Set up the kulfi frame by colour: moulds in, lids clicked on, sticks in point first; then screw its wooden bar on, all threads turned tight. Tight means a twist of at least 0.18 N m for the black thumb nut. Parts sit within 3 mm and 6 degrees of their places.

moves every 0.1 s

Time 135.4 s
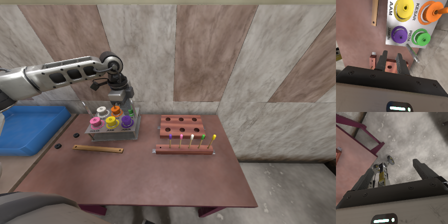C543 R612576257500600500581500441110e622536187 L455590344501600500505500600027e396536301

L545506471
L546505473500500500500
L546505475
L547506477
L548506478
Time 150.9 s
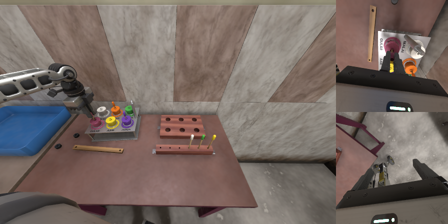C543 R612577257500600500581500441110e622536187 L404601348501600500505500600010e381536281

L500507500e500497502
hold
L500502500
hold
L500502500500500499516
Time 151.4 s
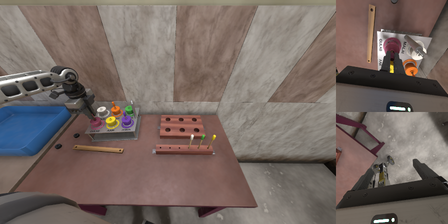C543 R612577257500600500581500441110e622536187 L404602348501600500505500600010e381536281

hold
hold
hold
L500498500
L500489500
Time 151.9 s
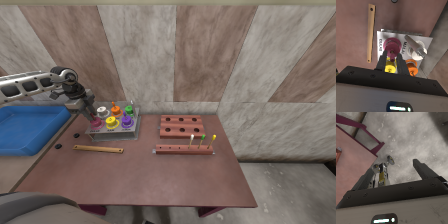C543 R612577257500600500581500441110e622536187 L404603348502600500505500600026e381536281

L502477500
L509467498
L519464495
L533477492499500501500
L545493489
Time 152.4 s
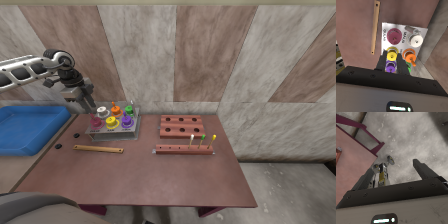C543 R612577257500600500581500441110e622536187 L413588346501600500505500600026e381534282

L550501488
L550503488
L549504488
L549505488
L549505488e517500523
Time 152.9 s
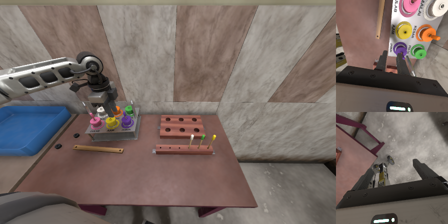C543 R612577257500600500581500441110e622536187 L441589340501600500505500600026e387536291

L549504488e520501524
L550503488e523504525
L550504488500500500503
L549504488
L549504488
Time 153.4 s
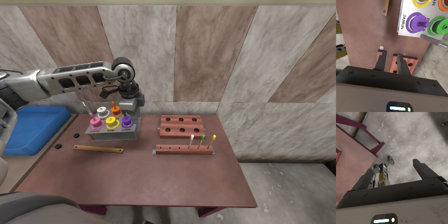C543 R612577257500600500581500441110e622536187 L468591333500600500505500600029e402538306

L549504488
L549504488
L549504488
L549504488e544501517
L549504488
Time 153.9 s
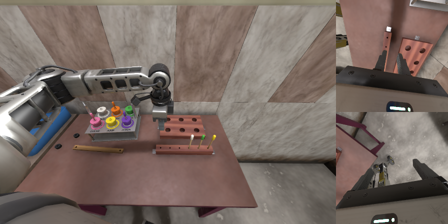C543 R612577257500600500581500441110e622536187 L496593327500600500505500600029e424541318

L549503489
L549504489
L547504489
L538503490
L527502493
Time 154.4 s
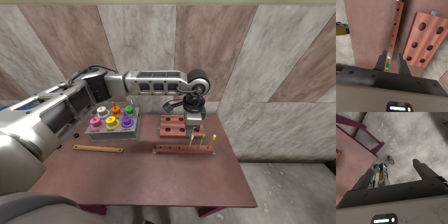C543 R612576257500600500581500441110e622536187 L520595321500600500505500600029e449542321

L514501497
L505500499500500500500
hold
hold
hold
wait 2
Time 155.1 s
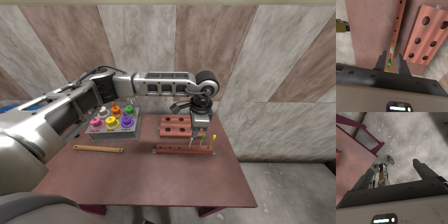C543 R612576257500600500581500441110e622536187 L525595320500600500505500600029e453542321

L499510500
L499520501
L500523502
L500519503
L500511502
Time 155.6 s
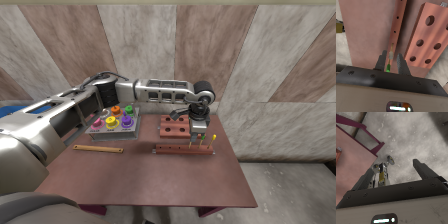C543 R612576257500600500581500441110e622536187 L525604321500600500505500600029e453546320

hold
hold
L500500500500500500471
hold
hold
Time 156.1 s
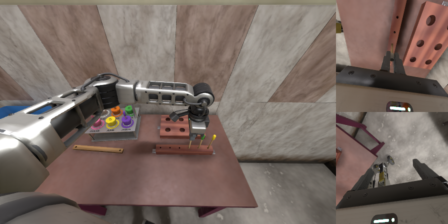C543 R612576257500600500581500441110e622536187 L525605321500600500505500600010e453547320

hold
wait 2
L500488500
L500475500
L498462500
L494454502
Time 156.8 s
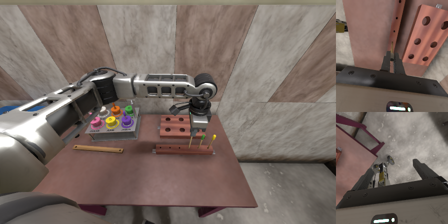C543 R612576257500600500581500441110e622536187 L525595321500600500505500600010e452542321

L483458510
L470469517
L460481522
L456489524
L455492525
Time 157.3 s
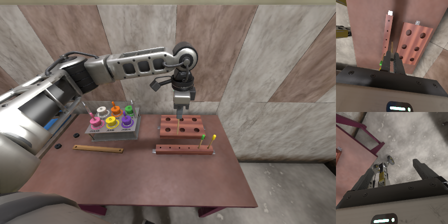C543 R612576257500600500581500441110e622536187 L508580330500600500505500600010e437535321

L455492525
L454492525
L454492525
L454493524
L454494523
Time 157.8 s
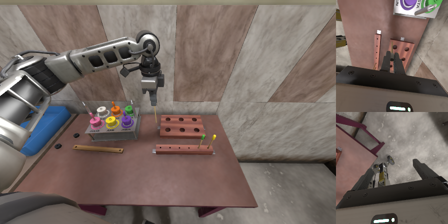C543 R612576257500600500581500441110e622536187 L484576342500600500505500600010e417533315

L454495522
L453495522
L452496520
L451497518
L450499517
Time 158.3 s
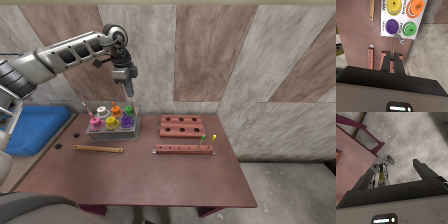C543 R612576257500600500581500441110e622536187 L455573355500600500505500600010e403533307

L450500516
L450500515
L450499514e486497486
L450500514e489494489
L450500514e492498493
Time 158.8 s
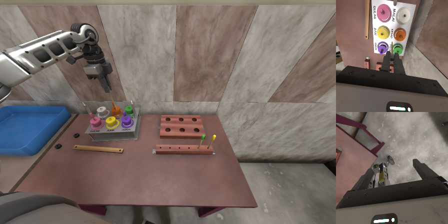C543 R612577257500600500581500441110e622536187 L427573363500600499505501600010e395532300

L450500514e495500495
L452500514e498499497
L461500512e501498501
L472500508
L486500504
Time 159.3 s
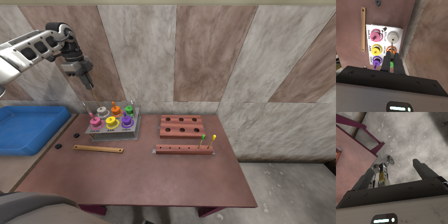C543 R612577257500600500581500441110e622536187 L404573369501600499504501600010e394531299

L496499502
hold
hold
hold
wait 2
L501505500
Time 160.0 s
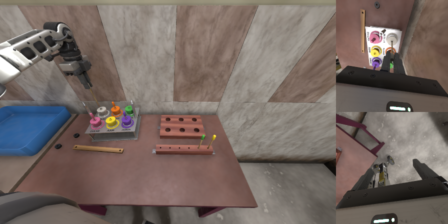C543 R612577257500600500581500441110e622536187 L403573370500600500505500600010e394531300

L502509499501500499500
L501511499
L500511500
L500516500
L500524500
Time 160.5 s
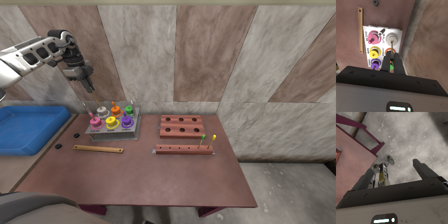C543 R612577257500600500581500441110e622536187 L403579370501600501505499600010e393533299

L500532500
L500538501
L500538501
L500534500
L500524500
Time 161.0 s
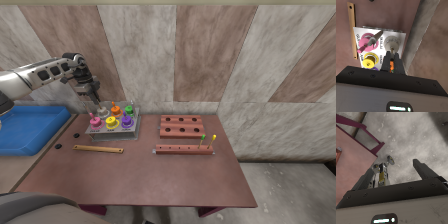C543 R612577257500600500581500441110e622536187 L403599370501600500505500600010e393539298

L500515500
L500507500
hold
hold
hold
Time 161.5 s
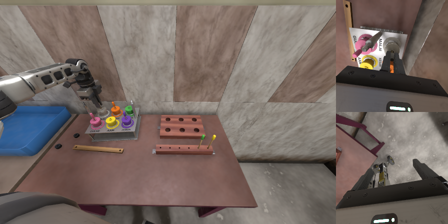C543 R612577257500600500581500441110e622536187 L403602370501600501505499600010e393540299

L500502500500500500516
hold
hold
hold
L500497500
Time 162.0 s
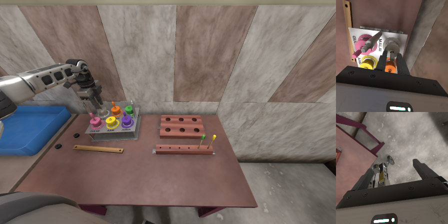C543 R612577257500600500581500441110e622536187 L403602370501600501505499600026e393540298

L500488500
L502476499
L510465496
L521463492
L535475487
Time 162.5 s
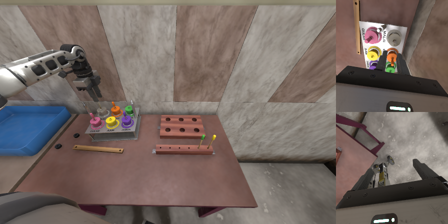C543 R612577257500600500581500441110e622536187 L410587368501600501505499600026e392536297

L545490483
L549498481
L550501480e504498505
L550501481
L551500481
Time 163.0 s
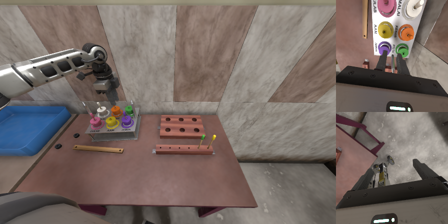C543 R612577257500600500581500441110e622536187 L435586358500600501505499600026e393536299

L550500481
L550500481
L550501481
L550502481
L550503481
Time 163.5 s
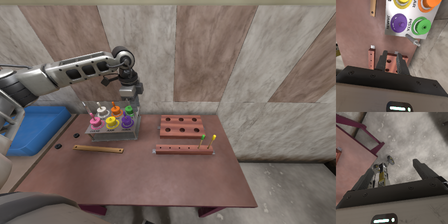C543 R612577257500600500581500441110e622536187 L463587348500600501505499600026e403538307

L550504481e530501519
L550504481e531499518
L549505482500500500503e534501517
L549506481e539504516
L549507481
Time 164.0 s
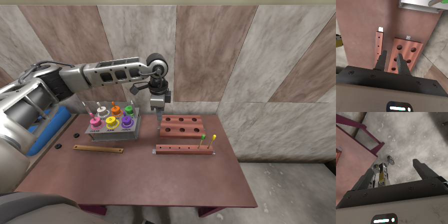C543 R612577257500600500581500441110e622536187 L493590336500600501505499600029e421539317

L549508482
L550508481
L550507481
L549507481
L549507481
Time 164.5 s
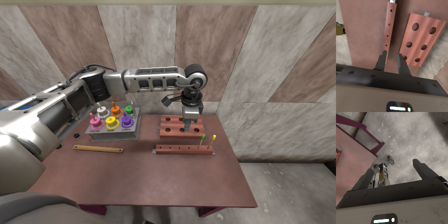C543 R612577257500600500581500441110e622536187 L521594326500600501505499600029e446542321

L547507482
L539506486500500500500
L528504490
L515502494
hold
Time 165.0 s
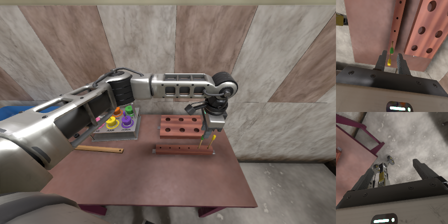C543 R612577257500600500581500441110e622536187 L537596320499600501504499600029e465543319

hold
hold
hold
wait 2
L500509500
L500518501
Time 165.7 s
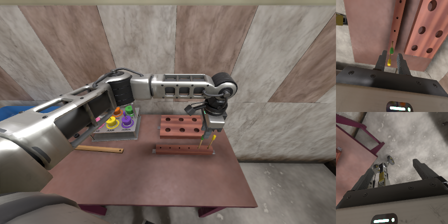C543 R612577257500600500581500441110e622536187 L537598320500600501504499600029e465544319

L500521501499500500500
L500518502
L500511502
hold
hold
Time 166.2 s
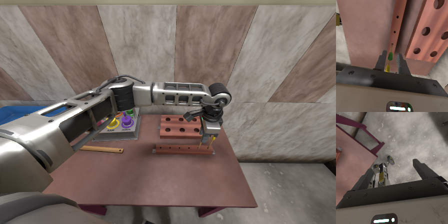C543 R612577257500600500581500441110e622536187 L537605321500600500504500600029e465547318

L500500500500500500471
hold
hold
hold
hold
hold
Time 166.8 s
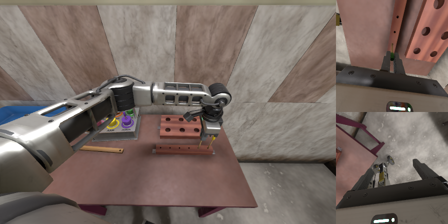C543 R612577257500600500581500441110e622536187 L537605321500600500504500600010e465547318

L500488499
L500475500
L499462501
L495455503
L483460511500499500500
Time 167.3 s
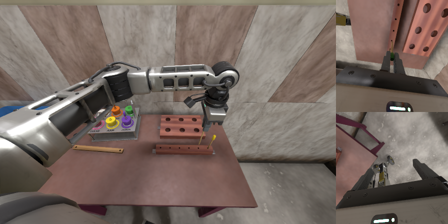C543 R612577257500600500581500441110e622536187 L535588322500600500504500600010e464540319

L470470520500498500500
L462483527500498500500
L459492529500498500500
L458495529500498501500
L457495530500498501500
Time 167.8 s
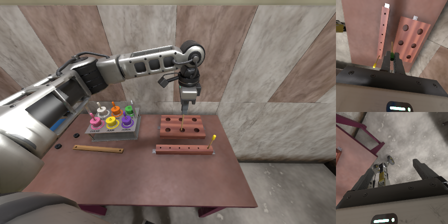C543 R612577257500600500581500441110e622536187 L513580337500600500500500600010e445535322

L457496530500497500500
L458496530500497500500
L458495530500498500500
L458495530500498500500
L457495528500497500500
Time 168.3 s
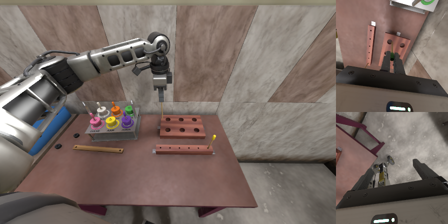C543 R612577257500600500581500441110e622536187 L492578352501600500496500600010e428534319

L456495527
L454495525501498501500
L454496523501497501500
L453496522500497500500
L452495520500498500500
